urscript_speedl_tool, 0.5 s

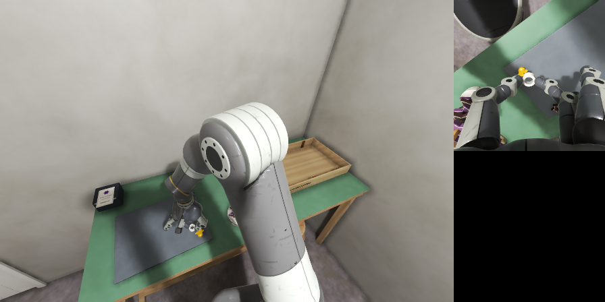R -153 734 391, 0 100 0, -98 0 20, 22, tips 0 -25 176, 30 105 172, 0 21 178, -30 104 173. Base. Camera 854, 0 63 78, 100 0 0

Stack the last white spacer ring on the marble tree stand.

speedl(in_tool([-0.140, -0.163, -0.074, 0.00, 0.00, 0.00]), a=5)
rq_move(243)
set_thumb([0.000, 0.000, 0.000])
set_index([0.000, 0.000, 0.000])
set_middle([0.000, 0.000, 0.000])
set_ring([0.000, 0.000, 0.000])
set_base([0.000, 0.000, 0.000])
